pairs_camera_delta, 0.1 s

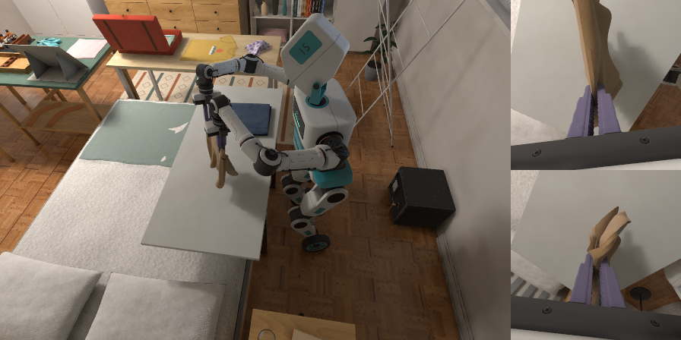R -226 -220 1382, 1 86 52, 92 -21 34, 9. L -156 -95 1282, -7 62 78, 91 -27 30, 7. Base. Camera 2039, -4 -60 -80

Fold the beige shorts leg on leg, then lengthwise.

R: position x=-11 y=+16 z=-14 rotation rx=-2.6 ry=-5.0 rz=-2.3 grip=-4 | L: position x=+4 y=+10 z=-11 rotation rx=-2.0 ry=-4.9 rz=-3.7 grip=-1 | base forward=+0 left=+0 turn_left=+0.0
